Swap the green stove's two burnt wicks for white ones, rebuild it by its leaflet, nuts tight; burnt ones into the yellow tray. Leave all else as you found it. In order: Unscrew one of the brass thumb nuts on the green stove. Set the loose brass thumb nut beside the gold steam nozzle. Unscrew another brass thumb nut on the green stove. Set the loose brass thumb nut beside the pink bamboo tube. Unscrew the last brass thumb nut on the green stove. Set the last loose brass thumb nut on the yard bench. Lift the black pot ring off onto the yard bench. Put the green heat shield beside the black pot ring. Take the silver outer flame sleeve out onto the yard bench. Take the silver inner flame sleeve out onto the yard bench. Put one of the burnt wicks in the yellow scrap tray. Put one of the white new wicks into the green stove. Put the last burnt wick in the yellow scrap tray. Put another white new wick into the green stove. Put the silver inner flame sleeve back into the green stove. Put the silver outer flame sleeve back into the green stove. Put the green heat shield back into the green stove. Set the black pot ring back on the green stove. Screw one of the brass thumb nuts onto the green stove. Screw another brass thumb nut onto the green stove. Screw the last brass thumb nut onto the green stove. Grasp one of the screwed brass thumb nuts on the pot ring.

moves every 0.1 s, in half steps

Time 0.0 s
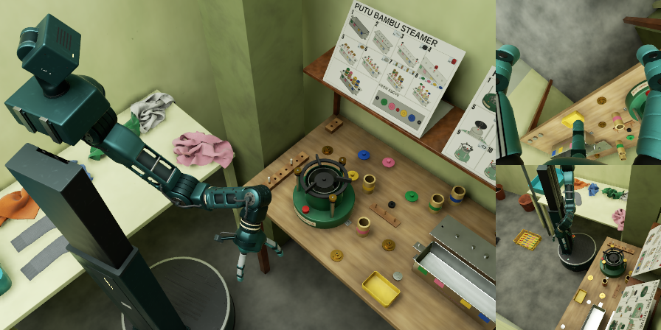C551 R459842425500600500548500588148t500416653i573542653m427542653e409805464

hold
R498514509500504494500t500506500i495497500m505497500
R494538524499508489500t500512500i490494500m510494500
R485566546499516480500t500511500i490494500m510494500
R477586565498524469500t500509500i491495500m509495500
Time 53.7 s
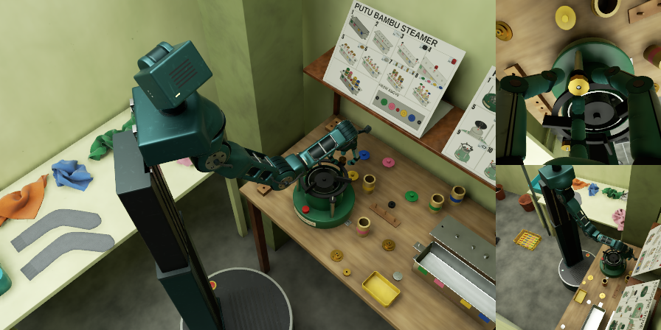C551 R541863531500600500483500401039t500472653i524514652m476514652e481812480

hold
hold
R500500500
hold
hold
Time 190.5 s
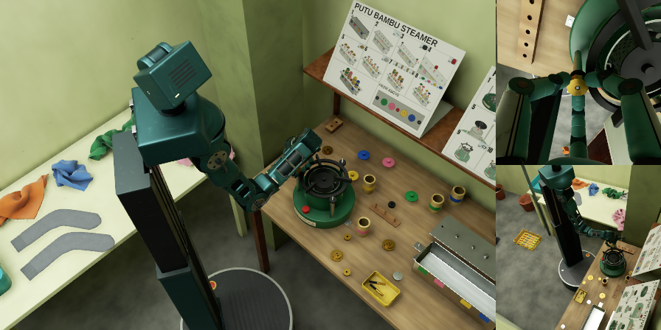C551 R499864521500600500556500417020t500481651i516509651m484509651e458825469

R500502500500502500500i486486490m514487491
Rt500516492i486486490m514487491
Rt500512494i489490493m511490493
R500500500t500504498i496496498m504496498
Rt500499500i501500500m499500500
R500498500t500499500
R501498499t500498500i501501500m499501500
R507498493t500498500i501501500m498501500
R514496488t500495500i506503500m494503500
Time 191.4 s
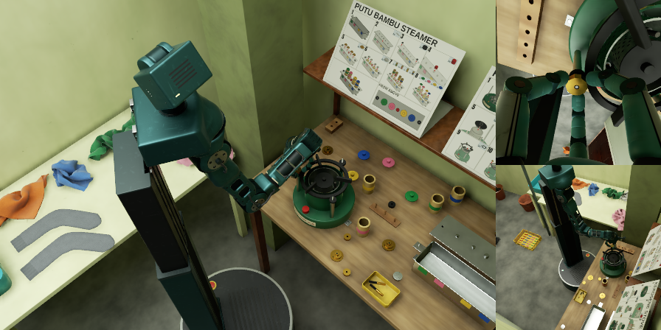C551 R499863521500600500555500417025t500477652i518510652m482510652e458825469

R526496491t500494500
R538498494t500496500i505503501
R540500482
R532502467m499501500
R510502458t500504499
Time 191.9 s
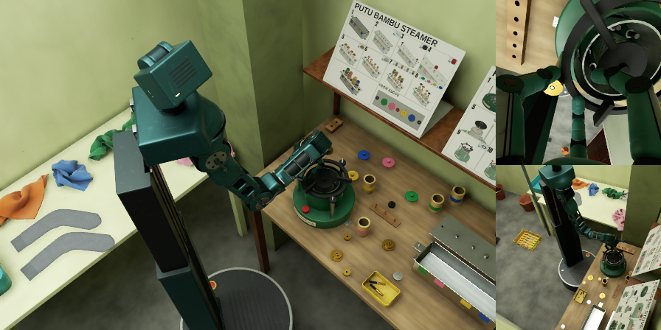C551 R507863517500600500555500417042t500466653i524514653m476514652e462823469

R486500455
R463500467t500505499
R450500484t500501500
R454500512
R466502534t500496501
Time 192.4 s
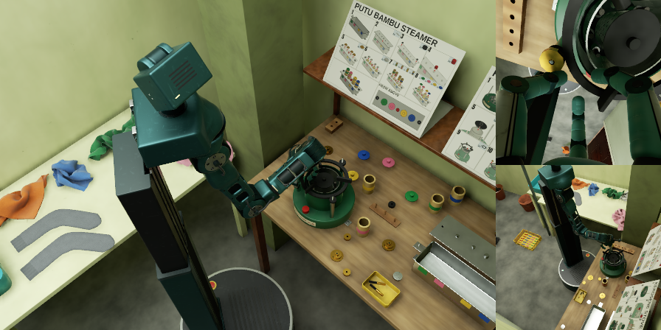C551 R500863511500600500555500416036t500476651i524514653m476514652e456826465

R490502547t500495502
R513502549t500491503
R538500539t500491503
R548502516t500497501
R543502488
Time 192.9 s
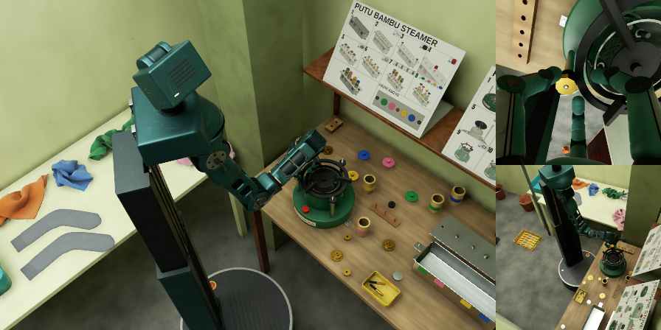C551 R502863520500600500556500417042t500468653i524514653m476514652e461824470

R529498464t500501500
R508496456t500503499
R484498458t500505499
R462502471t500505499
R451500488t500501500
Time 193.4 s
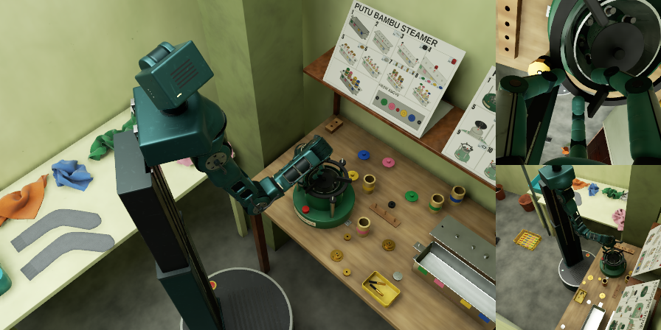C551 R505863511500600500555500416037t500474652i524514653m476514652e459825466

R455502514t500498500
R466502534t500496501
R487502547t500493502
R511500550t500489503
R536500541t500488504
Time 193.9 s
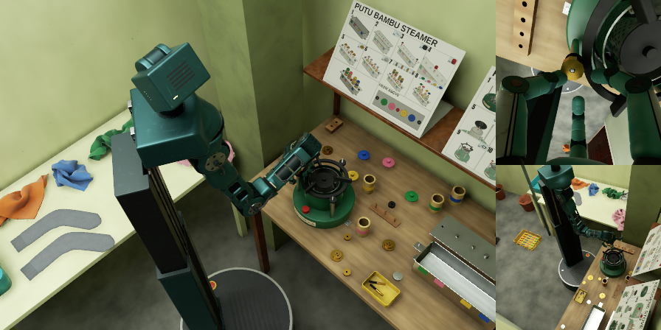C551 R498863517499600500556500417039t500471652i524514653m476514652e457825468

R551500521t500495501
R545502489t500499500
R531498466t500503500
R505496456t500505499
R484498458t500507499
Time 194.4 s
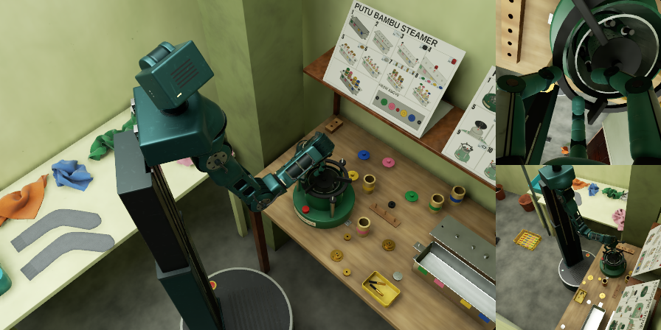C551 R508863516500600500555500417042t500467654i524514653m476514652e462824468

R463502472
R454502491t500501500
R458500516t500499500
R469502534t500496501
R491500546t500493502
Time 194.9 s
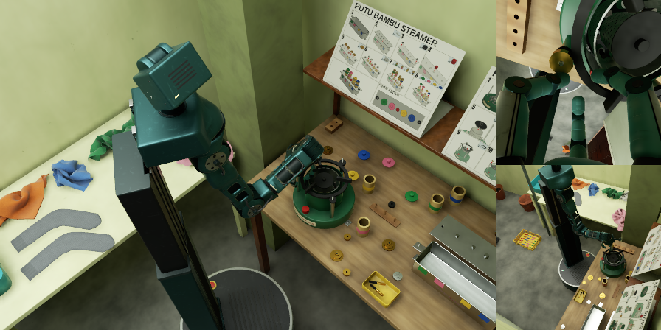C551 R498863513500600500555500417034t500480650i524514653m476514652e455826466

R513500549t500490503
R538500539t500490503
R552500520t500496501
R548500489t500501500
R531498466
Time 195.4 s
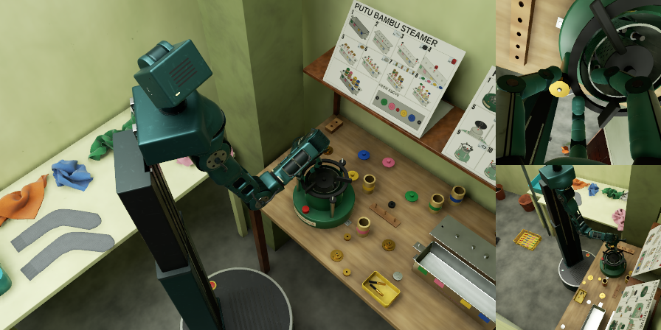C551 R506863519500600500556500417042t500467654i524514653m476514652e462823470

R506498454t500504499
R485498457
R463500472t500504499
R454500494
R458502516
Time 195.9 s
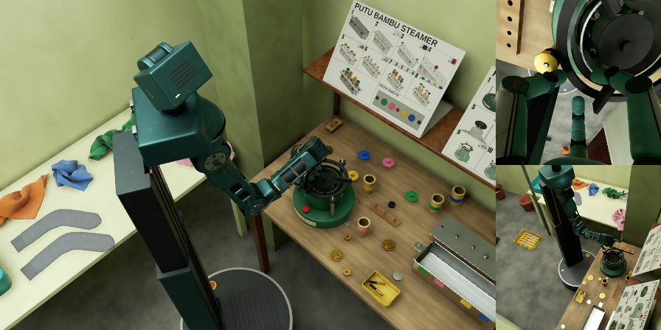C551 R503863511500600500555500417037t500474652i524514653m476514652e457825465

R469502534t500496501
R491500546t500493502
R510500549t500491503
R519500539t500491503
hold
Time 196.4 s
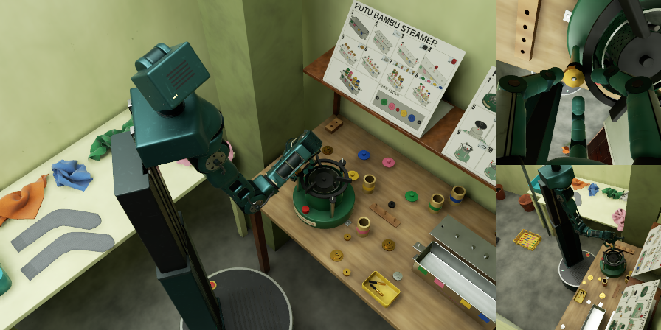C551 R499863519500600500556500417040t500469653i524514653m476514652e458825469

Rt500500499
Rt500502499
Rt500503499
hold
R497500500
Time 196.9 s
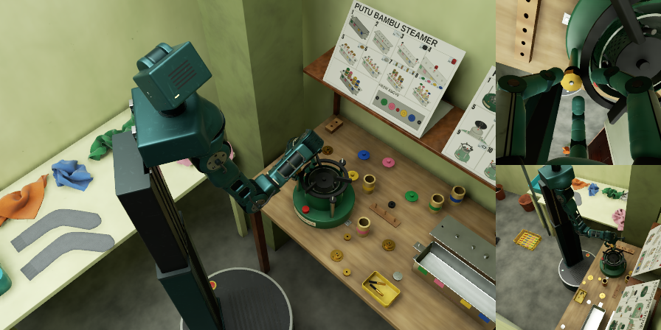C551 R500863519500600500555500417040t500470653i524514653m476514652e458825469

Rt500502500
Rt500502500
R500498497
hold
Rt500502499
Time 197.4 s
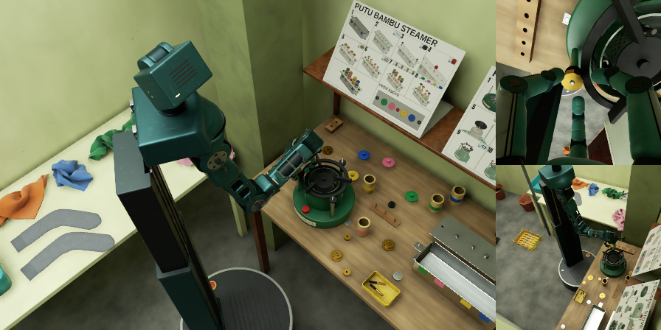C551 R500863519500600500555500417039t500471653i524514653m476514652e458825469

R510500501
R527500500t500503499
R539500489
R540500474
R523500459t500507498
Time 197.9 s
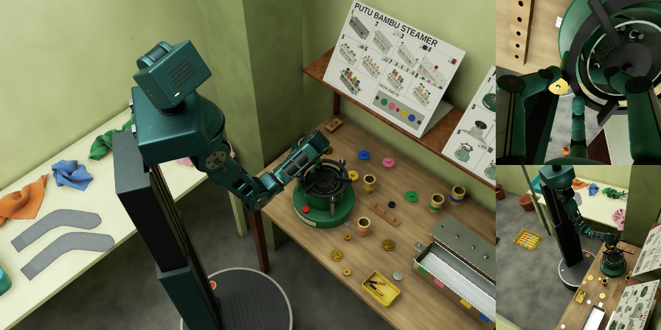C551 R506863518500600501555500417042t500467654i524514653m476514652e462824469

R499500450t500509498
R475500456t500508498
R453500471t500505498
R453498501t500498500
R462500528t500496501
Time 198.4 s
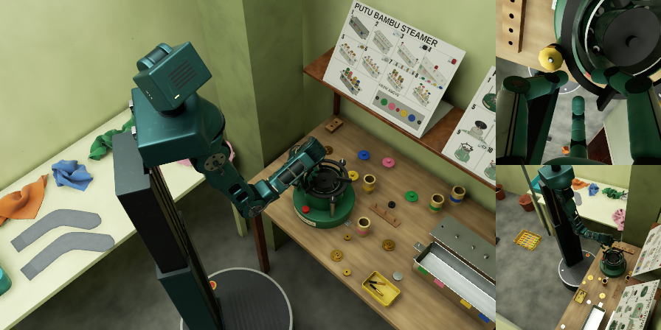C551 R500863511500600500555500417036t500476651i524514653m476514652e456826465

R484502542
R505502545t500498501
R526500537t500496502
R542500519t500498501
R545500498
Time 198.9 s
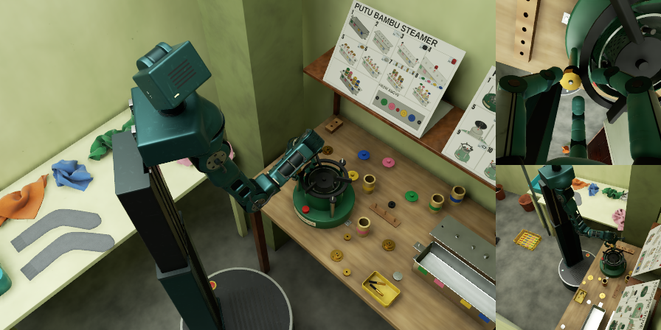C551 R500863519500600500556500417041t500469654i524514653m476514652e459824469

R541500475t500503499
R526500459t500506498
R502500450t500509498
R475500456t500510497
R449500467
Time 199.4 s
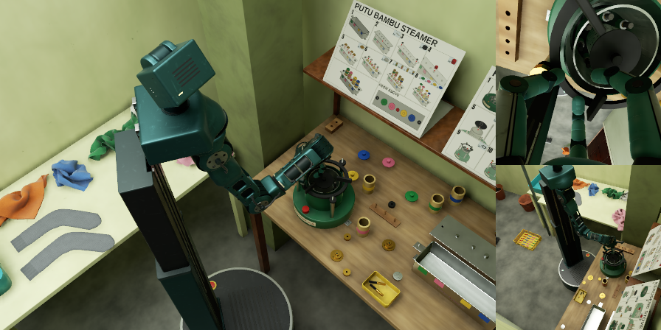C551 R506863512500600500554500416037t500474652i524514653m476514652e460825466

R450498496t500502499
R462500522t500498501
R485502540t500497501
R505502545t500497501
R526500537
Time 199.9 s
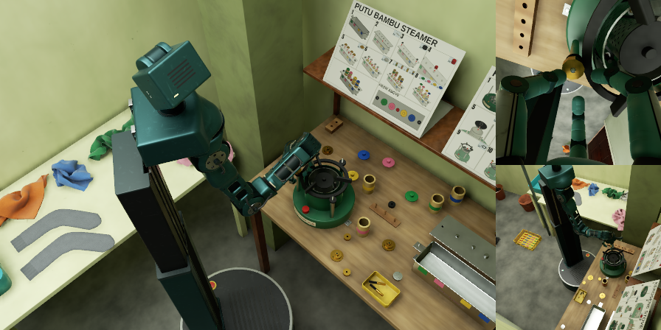C551 R497863516500600500556500417037t500474652i524514653m476514652e456825467

R542500519t500499501
R547500496t500501500
R542500474t500503499
R526500456
R504502445t500508498
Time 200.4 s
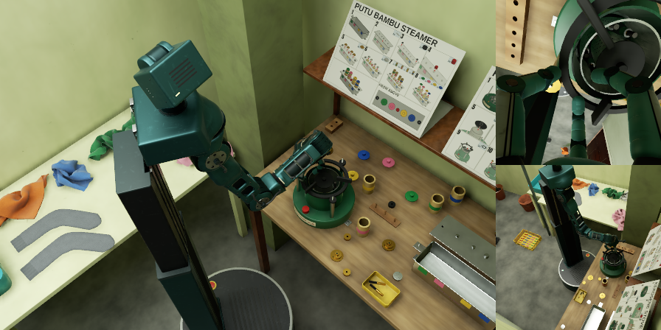C551 R507863516500600501555500417042t500467654i524514653m476514652e462824469

R476502449
R447502466t500505499
R442498502t500499500
R448500534
R479502551
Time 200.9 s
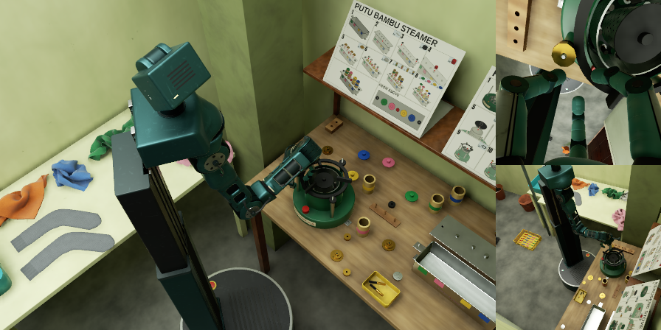C551 R498863511500600500555500417038t500473652i524514653m476514652e454826465

R515502546
R540500530
R546498515
R542498495
R537500474
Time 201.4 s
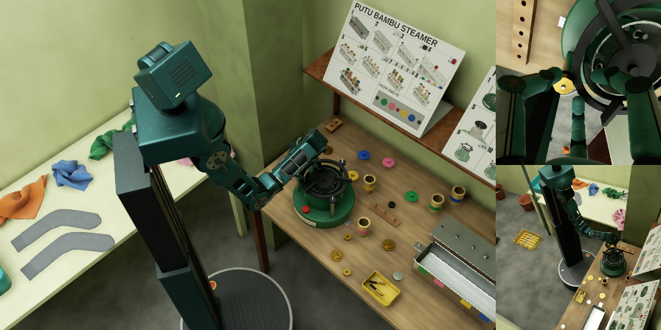C551 R504863520500600500556500417041t500468653i524514653m476514652e461824470

R523500456t500505499
R504502445t500507499
R475504448
R444504463t500507499
R441498500t500500499
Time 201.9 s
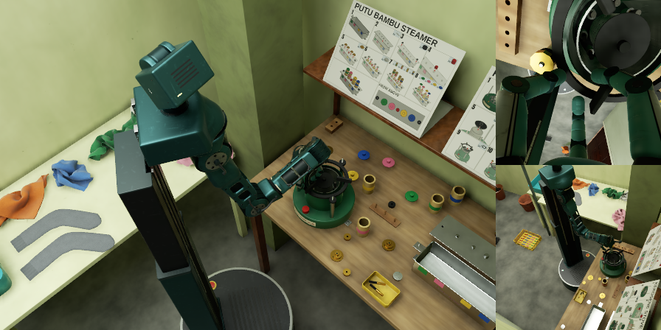C551 R503863510500600501555501417037t500474652i524514653m476514652e457826465

R448498534t500498500
R477500549
R514502547
R539502532
R546500515
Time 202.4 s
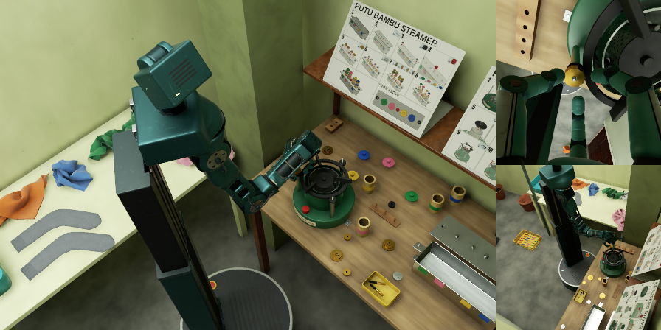C551 R499863519500600500556500417040t500470653i524514653m476514652e458825468

R545498495
R538498472
R523500456t500505499
R501502445
R475504450t500504499
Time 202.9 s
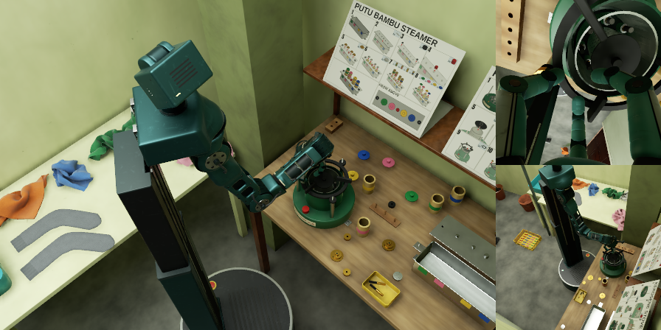C551 R507863513500600500555500416039t500472653i524514653m476514652e461824468

R449502470
R444498503t500499500
R450500535
R473504554
R503506559
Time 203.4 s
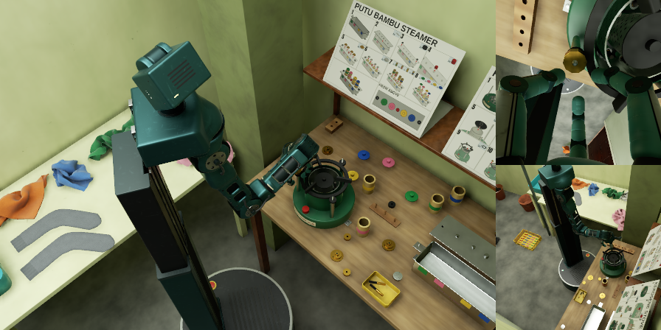C551 R496863514500600500555500417038t500472652i524514653m476514652e454826466

R518504546
hold
R503500503
hold
hold
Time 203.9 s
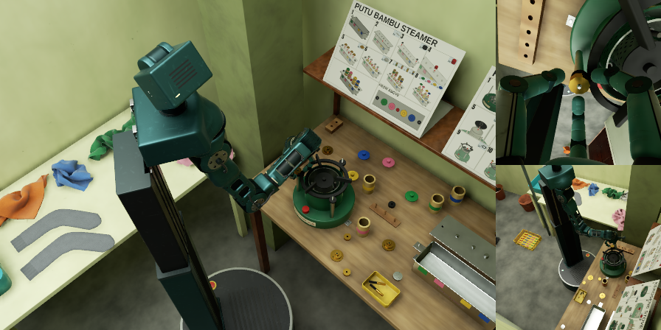C551 R498864522500600500555500417039t500472652i524514653m476514652e457825469

R500500500
hold
R503502503
hold
hold
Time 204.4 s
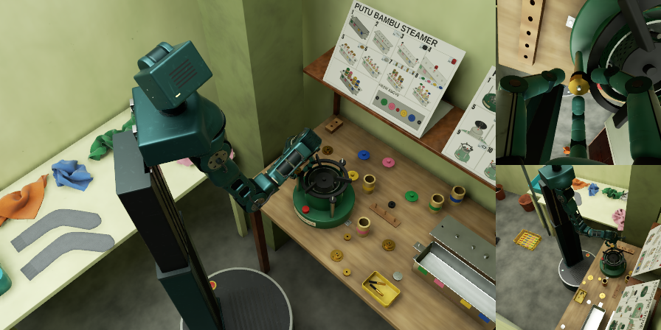C551 R498864522500600500555500417039t500472652i524514653m476514652e457825469

hold
R501500499500488500500
R501500499500478500500
R501500499500484500500
R500500500500494500500
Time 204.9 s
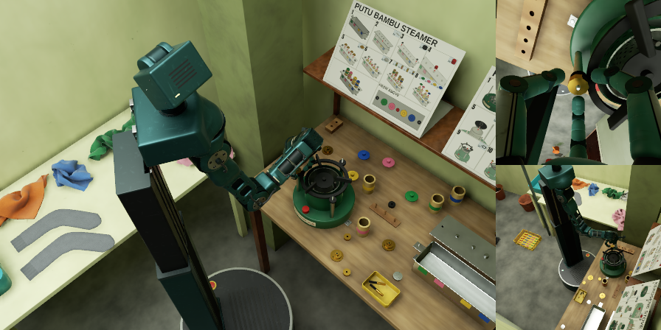C551 R499864522500600500563500423039t500472652i524514653m476514652e459824470

hold
hold
hold
Rt500503500i497498500m501499501
Rt500508500i492495500m506496501
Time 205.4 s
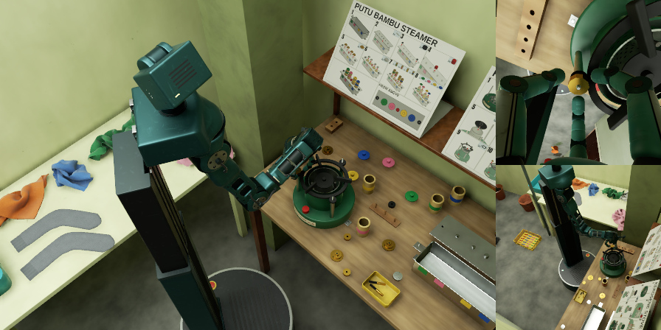C551 R498864522500600500564500423039t500472652i524514653m476514652e459824470

Rt500511500i495497499m510494500
Rt500505500i495497500m505497500
Rt500501500i496498500m505497500
Rt500518491i477487487m522487486
Rt500533478i461478466m539477466
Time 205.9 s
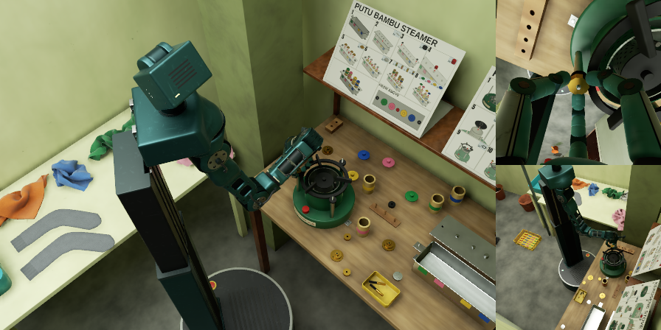C551 R498864522500600500564500423022t500480652i516509653m483510653e459824470

Rt500531480i464479469m536479469
R501498499500504500500t500528482i466480472m534480472
R501498499500522500500t500529482i465480470m536479470
R501498499500544500500t500530481i464479468m537479468
R501498499500562500500t500534477i460477462m541476461
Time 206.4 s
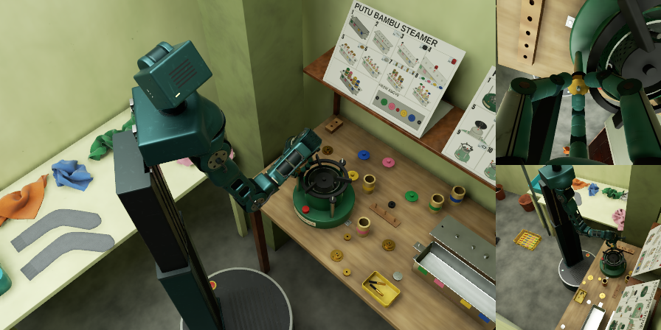C551 R499864522500600500551500414019t500483651i515508651m483510652e457825469

R499498499500572500500t500537472i458476456m544474453
R497498497501576499500t500540467i455474448m548472444
R497498497501576499500
R497496497500570500500i455474447m548472443
R497496497500560500500
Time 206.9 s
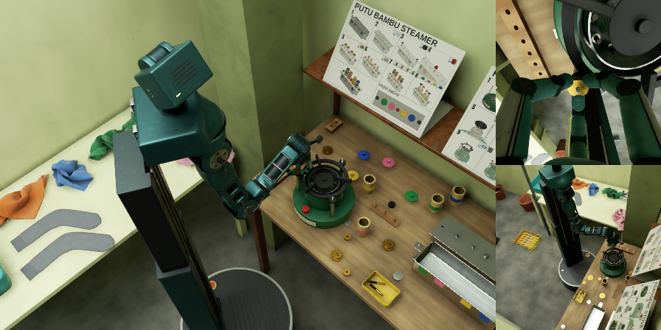C551 R499864522500600500495500400018t500484650i514508651m483510652e449827464

R496496499501536499500
R496496499501516499500
hold
hold
R494496500t500531478i462479464m542475461
Rt500512494i484491491m518489491
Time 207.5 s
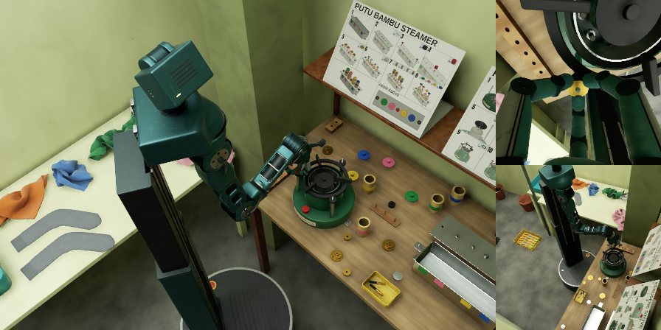C551 R499864522500600500474500403018t500484650i513508651m482510652e447827463

Rt500499500i500500501m500500501
R494496500t500499500i501500500m499500500
Rt500499500i501500499
R496496499t500499499i500500498m499501499
R496476499t500494500i505503499m495503499
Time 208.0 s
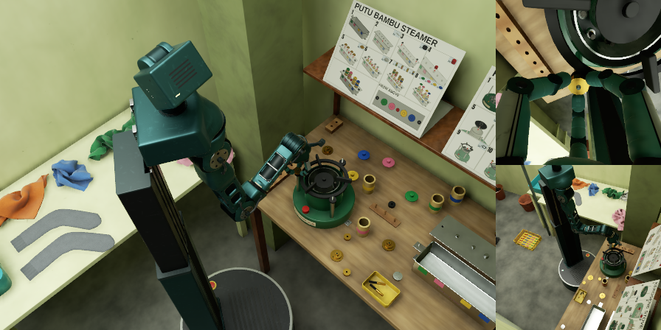C551 R499863522500600500473500404025t500480651i518510652m480512653e447827463

R501456496t500491501i507504500
R519456479i507504501
R542468457
R566484433t500499501
R579496415
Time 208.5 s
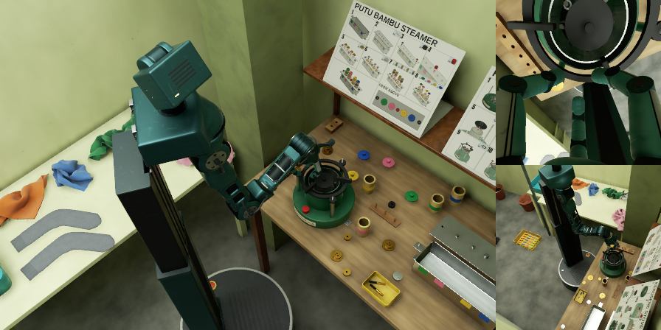C551 R506855513500600501473501404040t500472652i524514652m475514652e452827464

R584504409499502501500
R584508409
R584520409499502499500
R579532412499502499500
R569554423499502499500
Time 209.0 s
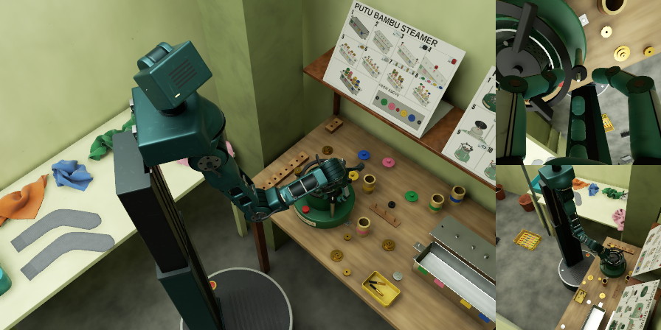C551 R530860487499600500472500404040t500472652i525514652m475514652e463825460

R559576435499502499500
R543596450499502499500
R533610463
R524618470499502499500
R517614475
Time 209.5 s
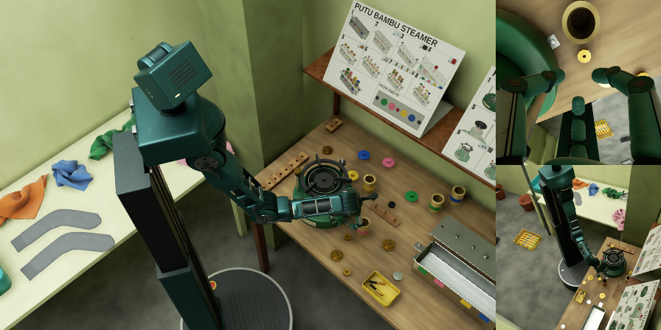C551 R539887476499600500470500405040t500472652i525514652m475514652e469823456

R513592482
R509566487
R505534494
hold
hold
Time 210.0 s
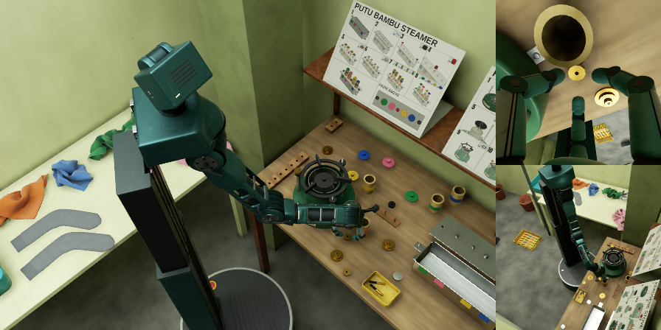C551 R541899473500600500470500405040t500472652i525514652m475514652e473821455

R499500501
R499504501
R499516501500504500500
R500530503500506500500
R500536503
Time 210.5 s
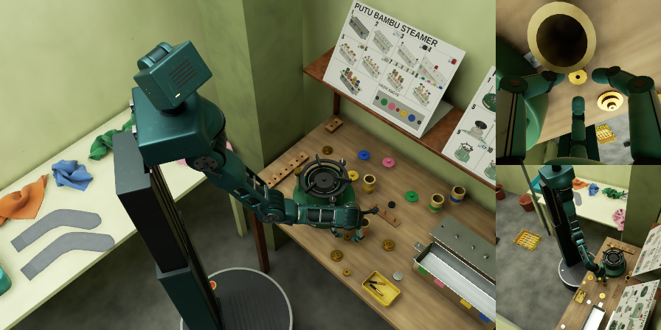C551 R541903474500600500468500405040t500472652i525514652m475514652e474820455

R499534501501502499500
R500528500
R500522497
R500512500
hold
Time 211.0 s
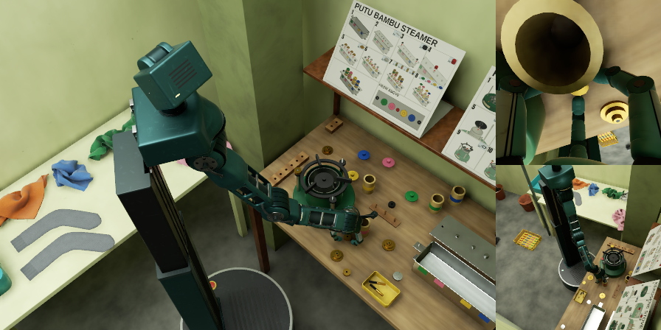C551 R541909474500600500467500406040t500472652i524514652m475514652e478818455

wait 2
Rt500506500i496497500m504498500
Rt500511500i491495500m509495500
Rt500511500i490494500m510494500
Rt500504498i494497498m506497498
Rt500510495i487493493m513493493
